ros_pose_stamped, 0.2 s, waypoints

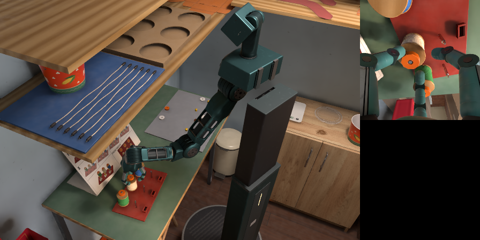R 271 439 984, 1 1 -100, -96 26 -1, 48, tips 0 -36 153, 26 15 152, -27 15 152. Base. Camera -610 916 2223, 56 -50 -66, -66 -75 1
pose: {position: {x: 0.2705, y: 0.4390, z: 0.9839}, orientation: {x: -0.607, y: 0.795, z: 0.000, w: 0.005}}
gripper: {position: 0.0484}
thumb: {thumb_x: 0.0000, thumb_y: -0.0363, thumb_z: 0.1533}
index: {index_x: 0.0262, index_y: 0.0151, index_z: 0.1524}
middle: {middle_x: -0.0268, middle_y: 0.0155, middle_z: 0.1525}
base: {forward: 0.0000, left: 0.0000, turn_left: 0.000}

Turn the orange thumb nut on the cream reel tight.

pose: {position: {x: 0.2866, y: 0.4198, z: 0.9836}, orientation: {x: -0.605, y: 0.796, z: 0.000, w: 0.002}}
gripper: {position: 0.0448}
thumb: {thumb_x: 0.0000, thumb_y: -0.0300, thumb_z: 0.1521}
index: {index_x: 0.0270, index_y: 0.0151, index_z: 0.1525}
middle: {middle_x: -0.0267, middle_y: 0.0150, middle_z: 0.1526}
base: {forward: -0.0001, left: 0.0000, turn_left: 0.001}
